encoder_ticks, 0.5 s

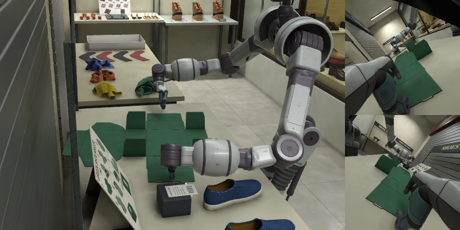R joints 36 49 -25 73 112 -86 -94, 599 -378 45, -1 37 -93, -2 93 37, 36, tips 24 19 140, 23 97 142, 9 54 93. L joints 29 41 -10 80 100 -89 -87, 586 344 44, 1 -37 -93, -2 93 -37, 35, tips 23 -20 140, 23 -96 141, 8 -54 93. Torso joints 545. Base. Camera 693 1938 945, -6 -92 -38, -100 5 3
2461,2601,1766,2884,3318,1070,980,36,24,19,140,23,97,142,9,54,93,2375,2513,1931,2962,3191,1033,1063,35,23,-20,140,23,-96,141,8,-54,93,545,0,0,2048

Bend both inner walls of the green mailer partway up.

2464,2593,1762,2865,3308,1069,966,36,23,19,140,23,96,141,9,54,93,2376,2511,1928,2943,3184,1032,1045,35,23,-20,140,23,-96,141,8,-54,93,545,0,0,2048
